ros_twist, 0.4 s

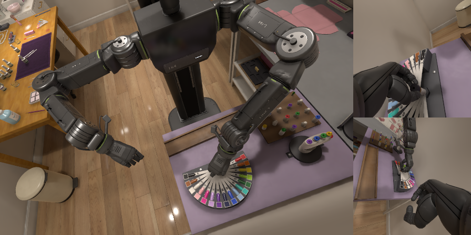R 419 -312 211, 0 0 -100, 65 76 0, 6, tips 15 26 91, 15 53 92, 5 37 62, -8 34 56, -18 33 50. L 526 -50 71, -1 2 -100, -55 84 2, 14, tips 13 -24 104, 21 -50 105, 5 -52 106, -8 -33 49, -18 -33 45. Base. Camera 684 -107 809, -51 -2 -86, 30 93 -20

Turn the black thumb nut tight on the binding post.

right_twist: {linear: {x: 0.000, y: 0.001, z: 0.000}, angular: {x: 0.00, y: 0.00, z: 0.00}}
right_gripper: {position: 0.006}
right_thumb: {thumb_x: 0.000, thumb_y: 0.000, thumb_z: 0.000}
right_index: {index_x: 0.000, index_y: 0.000, index_z: 0.000}
right_middle: {middle_x: 0.000, middle_y: 0.000, middle_z: 0.000}
right_ring: {ring_x: 0.000, ring_y: 0.000, ring_z: 0.000}
right_little: {little_x: 0.000, little_y: 0.000, little_z: 0.000}
left_twist: {linear: {x: 0.001, y: 0.002, z: 0.000}, angular: {x: 0.00, y: -0.01, z: -1.52}}
left_gripper: {position: 0.000}
left_thumb: {thumb_x: 0.000, thumb_y: 0.000, thumb_z: 0.000}
left_index: {index_x: 0.000, index_y: 0.000, index_z: 0.000}
left_middle: {middle_x: 0.000, middle_y: 0.000, middle_z: 0.000}
left_ring: {ring_x: 0.000, ring_y: -0.002, ring_z: -0.003}
left_little: {little_x: 0.000, little_y: 0.000, little_z: 0.000}
cmd_vel: {linear: {x: 0.000, y: 0.000}, angular: {z: 0.000}}
